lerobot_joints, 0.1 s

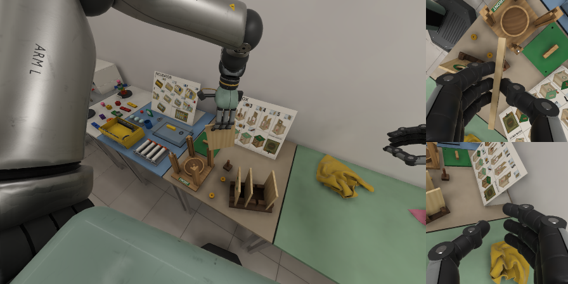R joints 37 87 -19 104 -58 28 134, 562 -380 410, 52 62 -58, 85 -39 35, 17, tips 0 -18 145, 23 16 146, 0 16 146, -23 16 146. L joints 134 13 -131 93 -69 46 8, 528 137 364, -13 10 -99, 86 50 -6, 2, tips 0 10 144, 23 -9 146, 0 -10 146, -23 -10 146. Torso joints 805. Base. Head 20 48. Camera 129 24 729, 62 22 -75, 34 -94 0
{"right_j1.pos": 36.6, "right_j2.pos": 86.7, "right_j3.pos": -19.3, "right_j4.pos": 104.2, "right_j5.pos": -57.6, "right_j6.pos": 28.4, "right_j7.pos": 134.3, "right_grip.pos": 13, "right_thumb_x.pos": 0.0, "right_thumb_y.pos": -18.3, "right_thumb_z.pos": 144.8, "right_index_x.pos": 23.0, "right_index_y.pos": 16.3, "right_index_z.pos": 146.3, "right_middle_x.pos": 0.0, "right_middle_y.pos": 16.3, "right_middle_z.pos": 146.4, "right_ring_x.pos": -23.0, "right_ring_y.pos": 16.3, "right_ring_z.pos": 146.4, "left_j1.pos": 133.8, "left_j2.pos": 13.2, "left_j3.pos": -131.4, "left_j4.pos": 92.8, "left_j5.pos": -69.0, "left_j6.pos": 46.1, "left_j7.pos": 8.1, "left_grip.pos": 2, "left_thumb_x.pos": 0.0, "left_thumb_y.pos": 10.5, "left_thumb_z.pos": 144.2, "left_index_x.pos": 23.0, "left_index_y.pos": -9.0, "left_index_z.pos": 146.5, "left_middle_x.pos": 0.0, "left_middle_y.pos": -9.5, "left_middle_z.pos": 145.9, "left_ring_x.pos": -23.0, "left_ring_y.pos": -9.8, "left_ring_z.pos": 146.1, "t1.pos": 804.7, "forward.pos": 0.0, "left.pos": 0.0, "turn_left.pos": 0.0, "pan.pos": 19.6, "tilt.pos": 48.3}

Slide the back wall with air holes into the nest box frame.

{"right_j1.pos": 36.4, "right_j2.pos": 86.8, "right_j3.pos": -19.4, "right_j4.pos": 104.2, "right_j5.pos": -57.3, "right_j6.pos": 28.5, "right_j7.pos": 134.3, "right_grip.pos": 14, "right_thumb_x.pos": 0.0, "right_thumb_y.pos": -18.2, "right_thumb_z.pos": 144.9, "right_index_x.pos": 23.0, "right_index_y.pos": 16.6, "right_index_z.pos": 146.5, "right_middle_x.pos": 0.0, "right_middle_y.pos": 16.6, "right_middle_z.pos": 146.5, "right_ring_x.pos": -23.0, "right_ring_y.pos": 16.6, "right_ring_z.pos": 146.5, "left_j1.pos": 135.8, "left_j2.pos": 13.2, "left_j3.pos": -138.0, "left_j4.pos": 92.0, "left_j5.pos": -68.4, "left_j6.pos": 45.2, "left_j7.pos": -13.3, "left_grip.pos": 0, "left_thumb_x.pos": 0.0, "left_thumb_y.pos": -12.1, "left_thumb_z.pos": 131.4, "left_index_x.pos": 23.0, "left_index_y.pos": 3.8, "left_index_z.pos": 140.7, "left_middle_x.pos": 0.0, "left_middle_y.pos": 0.9, "left_middle_z.pos": 141.0, "left_ring_x.pos": -23.0, "left_ring_y.pos": 2.0, "left_ring_z.pos": 140.8, "t1.pos": 805.2, "forward.pos": 0.0, "left.pos": 0.1, "turn_left.pos": 0.0, "pan.pos": 19.6, "tilt.pos": 48.2}
